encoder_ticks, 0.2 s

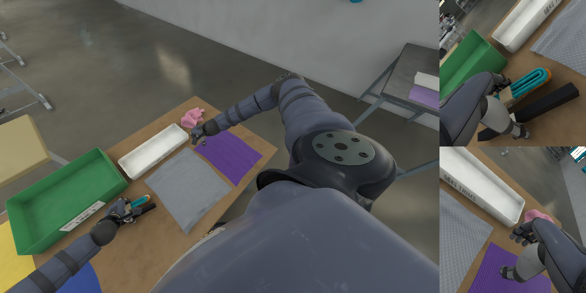R joints 71 51 -115 92 22 -32 82, 553 -267 83, 2 0 -100, 99 14 2, 55, tips 14 12 124, 21 82 126, 4 82 125, -13 82 122, -27 85 109. L joints 46 46 -96 97 5 -47 86, 472 189 16, 1 0 -100, -99 13 -1, 88, tips 15 4 125, 21 -99 126, 4 -98 125, -13 -98 121, -28 -99 105. Torso joints 851. Base. Head -40 56. Camera 105 -46 750, 43 -36 -83, -64 -77 0
2860,2626,737,3097,2295,1686,2980,55,14,12,124,21,82,126,4,82,125,-13,82,122,-27,85,109,2568,2568,952,3156,2099,1518,3022,88,15,4,125,21,-99,126,4,-98,125,-13,-98,121,-28,-99,105,851,0,0,2048,1595,2684

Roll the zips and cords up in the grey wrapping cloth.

2860,2625,737,3097,2295,1686,2980,56,15,11,124,21,81,126,4,82,125,-13,82,122,-27,85,109,2567,2567,952,3153,2099,1520,3022,84,15,0,125,21,-97,126,4,-97,125,-13,-97,121,-27,-97,106,851,0,0,2048,1595,2684
